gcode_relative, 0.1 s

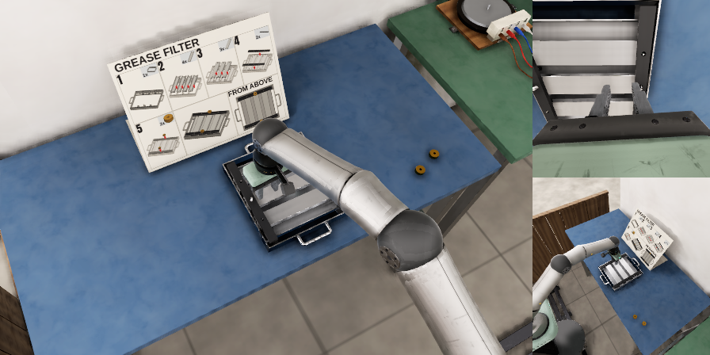R 695 134 73, 0 0 -100, -10 99 0, 34. Base. Camera 193 423 1113, 44 -25 -86, -44 -90 3

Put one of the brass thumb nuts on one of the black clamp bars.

G91 G1 X-5.4 Y-23.8 Z0.2 A0.0 B-0.1 C2.8 S33.6
